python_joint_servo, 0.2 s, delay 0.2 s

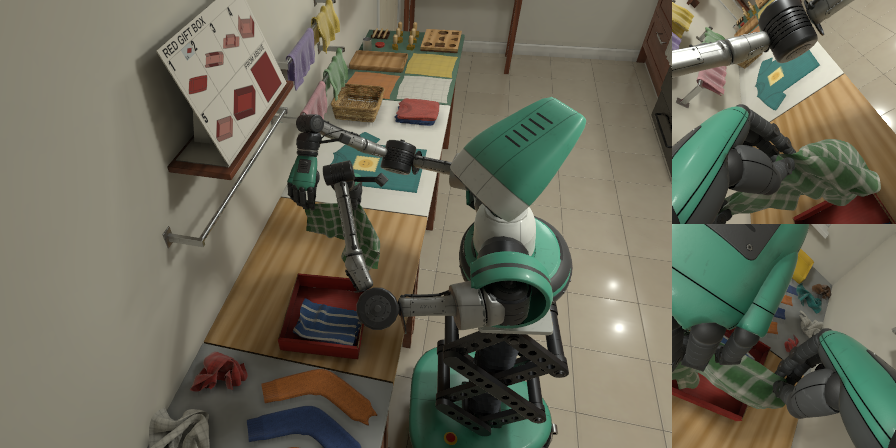R joints 91 19 -43 66 90 -102 -39, 552 -66 368, 0 -1 -100, 7 100 -1, 0, tips 17 47 122, 21 59 126, 5 54 124, -12 51 122, -28 52 109. L joints 90 15 -50 90 95 -93 -17, 429 -64 371, 0 -1 -100, 3 100 -1, 0, tips 16 -46 122, 22 -57 126, 3 -52 124, -12 -50 122, -27 -51 109. Torso joints 257. Base. Camera 254 992 1303, 16 -71 -68, -99 -16 -6
right.servo_j([1.596, 0.337, -0.744, 1.147, 1.577, -1.779, -0.679])
right.gripper.move(0.000)
right.move_thumb(0.017, 0.047, 0.122)
right.move_index(0.021, 0.059, 0.126)
right.move_middle(0.005, 0.054, 0.124)
right.move_ring(-0.012, 0.051, 0.122)
right.move_little(-0.028, 0.052, 0.109)
left.servo_j([1.578, 0.266, -0.872, 1.570, 1.666, -1.616, -0.292])
left.gripper.move(0.000)
left.move_thumb(0.016, -0.046, 0.122)
left.move_index(0.022, -0.057, 0.126)
left.move_middle(0.003, -0.052, 0.124)
left.move_ring(-0.012, -0.050, 0.122)
left.move_little(-0.027, -0.051, 0.109)
torso.move(0.257)
base.move(0.000, 0.000, 0.000)

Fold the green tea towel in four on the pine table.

right.servo_j([1.631, 0.286, -0.754, 1.081, 1.566, -1.778, -0.692])
right.move_thumb(0.021, 0.079, 0.100)
right.move_index(0.020, 0.033, 0.114)
right.move_middle(0.005, 0.044, 0.120)
left.servo_j([1.585, 0.288, -0.853, 1.564, 1.681, -1.639, -0.304])
left.move_thumb(0.021, -0.080, 0.100)
left.move_index(0.019, -0.032, 0.114)
left.move_middle(0.004, -0.043, 0.119)
left.move_little(-0.027, -0.052, 0.109)
